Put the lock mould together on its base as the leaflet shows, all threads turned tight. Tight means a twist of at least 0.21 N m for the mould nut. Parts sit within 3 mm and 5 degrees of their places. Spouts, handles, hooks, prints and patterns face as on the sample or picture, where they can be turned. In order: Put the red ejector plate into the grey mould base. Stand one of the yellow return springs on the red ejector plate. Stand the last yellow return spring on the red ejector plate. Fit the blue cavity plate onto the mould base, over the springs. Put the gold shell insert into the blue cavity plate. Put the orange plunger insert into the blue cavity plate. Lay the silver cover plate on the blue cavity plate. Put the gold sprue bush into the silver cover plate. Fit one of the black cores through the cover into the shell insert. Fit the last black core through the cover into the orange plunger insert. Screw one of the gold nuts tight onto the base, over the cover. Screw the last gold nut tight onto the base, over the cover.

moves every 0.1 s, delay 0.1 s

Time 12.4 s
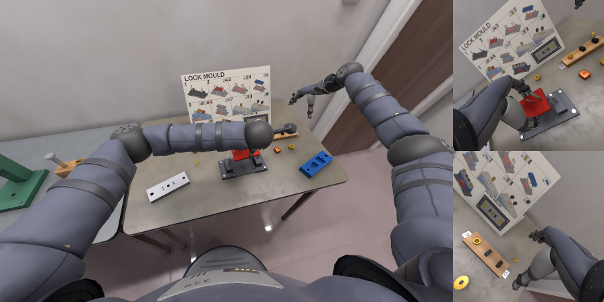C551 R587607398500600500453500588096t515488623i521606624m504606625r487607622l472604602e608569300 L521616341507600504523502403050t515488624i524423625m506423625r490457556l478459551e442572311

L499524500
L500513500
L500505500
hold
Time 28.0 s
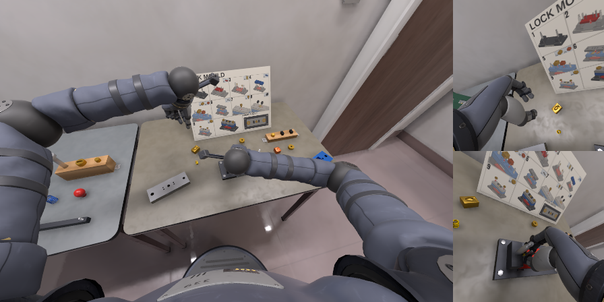C551 R509631338500600509521491597001t514539625i524556626m506553625r490543556l478542551e584598302 L461595360500600500563500422024t515473625i524434626m506434625r490460566l478461559e405550304

hold
Rt504509497i498492497m500499500
R500502500t502504499i499497499
R500501500t500499500i500501500m500501500
Rt500498500i500502500m500502500
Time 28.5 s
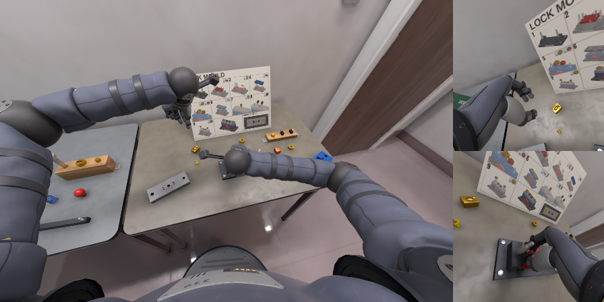C551 R509631338500600509521491597001t514539624i524557626m506554625r490543556l478542551e584598302 L461595360500600500563500422024t515473625i524434626m506434625r490460566l478461559e405550304

R500500499t500496500i500502500m500503500
R500498499t501495500i500503500m500505500
R500492500t501491500i500506499m500508500r500498503l500499503e499494505
R501484500t502491500i499505499m500509500r500497504 L500500499
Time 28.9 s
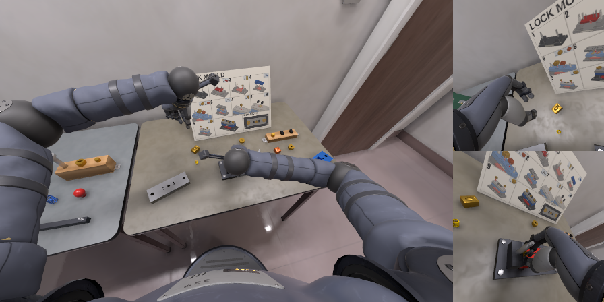C551 R509631338500600508521492597006t513537624i525560626m506556624r490543556l478542551e584598302 L461595360500600500563500422024t515473625i524434626m506434625r490460566l478461559e405550304

R505473500500499500500t503492501i499502500m500507501r500498507l501498506 L501505497
R510465500499497500500t501498500m500504500l500499503 L503511494
R524466500499492499500t500501500m500500501r500500504 L505522488
R537471501499487499500t500503500i500499500m500498500r500500502l500500502e547476488 L507532483
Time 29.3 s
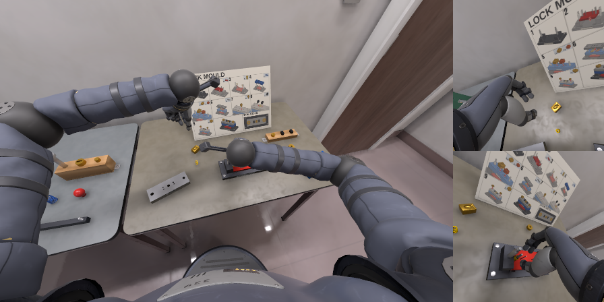C551 R511620338500600508519492598022t515528624i524564626m506565625r490540563l478540556e585593304 L462597358500600500563500422024t515473625i524434626m506434625r490460566l478461559e405551304

R545478501498485500500r500500502e558474477 L509538480
R548484500498485500500m500498500e560475467 L510540479
R550489500498485500500r500500501l501500502 L509539479
R550492500499485500500 L508535481
